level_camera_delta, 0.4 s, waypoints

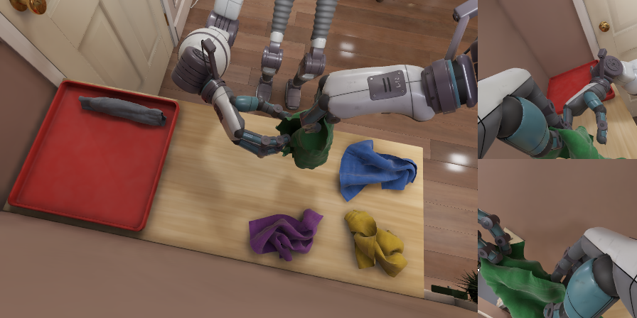R 113 539 237, 99 9 -13, -14 1 -99, 34, tips 21 31 153, 30 85 155, 6 86 154. L 155 422 207, -17 98 8, 98 17 6, 0, tips 17 -49 153, 30 -58 153, 5 -62 155. Base. Camera 765, 3 96 29, 100 -3 0

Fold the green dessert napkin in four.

R500500500500500500486t500506500i500490500m500492500 L500500500500500500500t509464484i498521490m502512494
